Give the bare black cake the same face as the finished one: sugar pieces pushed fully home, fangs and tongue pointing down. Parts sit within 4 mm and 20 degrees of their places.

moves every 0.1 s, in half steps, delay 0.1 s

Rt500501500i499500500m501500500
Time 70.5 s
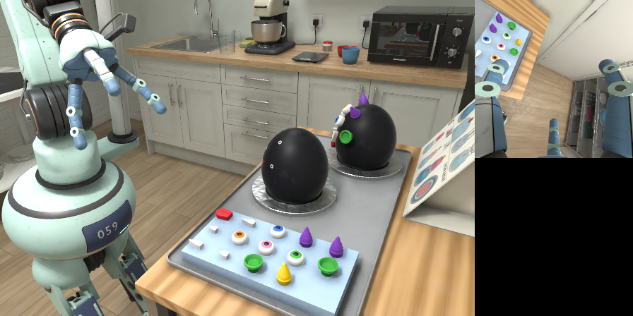C528 R453554386550568446439483422142t500418647i571541647m429541647e370492486

R506506503503498503500t500512500i490494500m510494500
R517518509507492507500
R528530518511488512500t500510499i491495499m509495499
R538542525514484517500t500507499i491495499m509495499
R543552531516480520500t500506500i490495500m510495500
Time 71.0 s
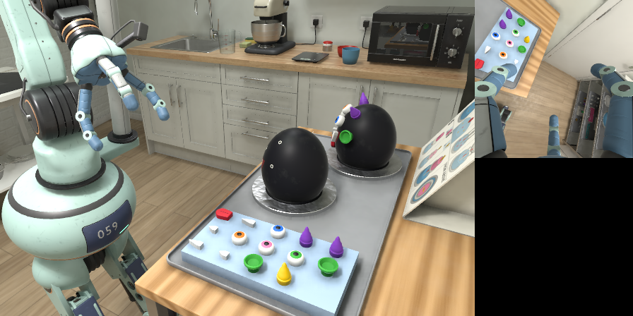C528 R459560390547576455447483417119t500432646i558534647m442534647e371489477

R550562538519478523500t500505500i490494500m510494500
R553568544519478523500t500506500i489494500m511494500
R551570548518478525500t500507500i490494500m510494500
R551572551516478523500t500508500i490494500m510494500
R551574554516478523500t500508500i490494500m510494500
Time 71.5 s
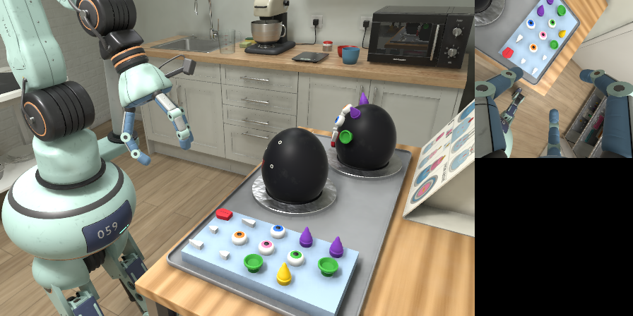C528 R472579402535591478469488406089t500442647i543525647m457525647e385482455

R552576555515478524500t500509500i490494500m510494500
R552578558515480527500t500509500i490494500m510494500
R551580556513480526500t500510500i490494500m510494500
R547578555512480524500t500512500i491495500m509495500
R540574548512484522500t500512500i496497500m504497500
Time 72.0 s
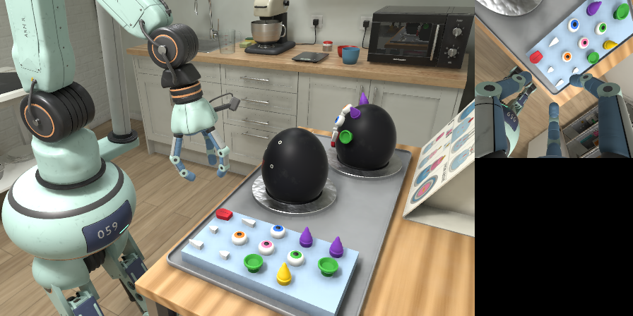C528 R485601418513599494490495401056t500457647i528516647m472516647e413483440

R533570540509486519500t500512500i497498500m503498500
R522562529507488516500t500501500i498499500m502499500
R514554517505492511500t500510497i484491494m516491494
R507540507503496506500t500505500i499500500m501500500
R501526501t500512497i489493495m511493495
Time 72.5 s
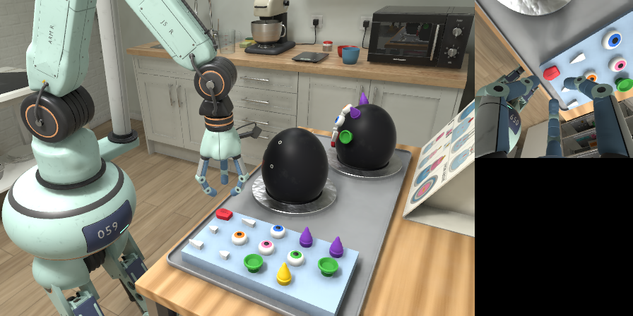C528 R490616425499600500500500400031t500471645i518510644m482510644e434490436

R499514501t500500501i507504502m493504502
Rt500498501i506503502m494503502
hold
hold
R499520499
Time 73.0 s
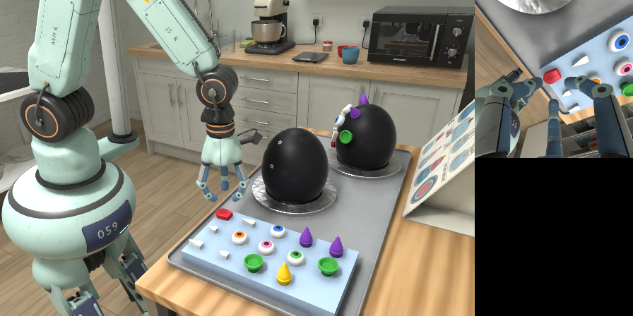C528 R490618425500600500500500400041t500471646i525514646m475514646e435491436

R497540500
R497546503
R496544504
R497536503
R499526501
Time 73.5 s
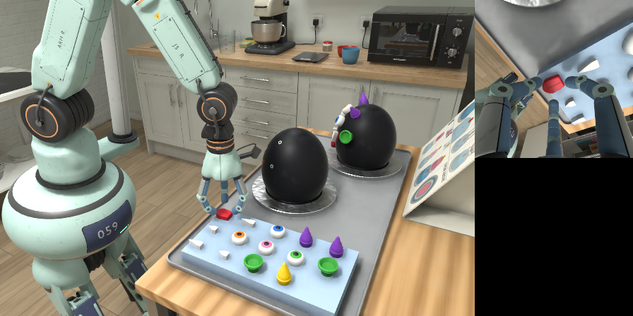C528 R489629426500600500500500400042t500471646i525514647m475514647e442495434

R500518500
R500510500
R500506500
R500502500
hold
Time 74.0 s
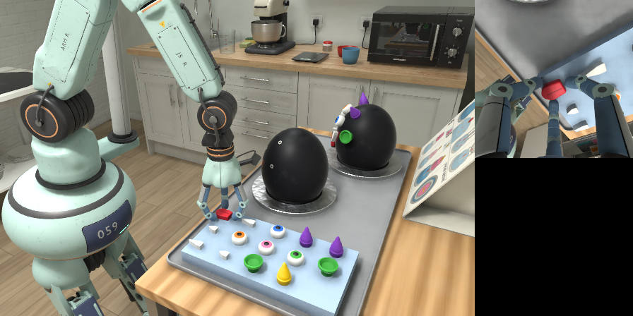C528 R489632426500600500500500400042t500471646i525514647m475514647e445497434

hold
Rt500504500i496498500m504498500
hold
Rt500504500i496498500m504498500
Rt500504500i496498500m504498500
Rt500504500i499500500m501500500
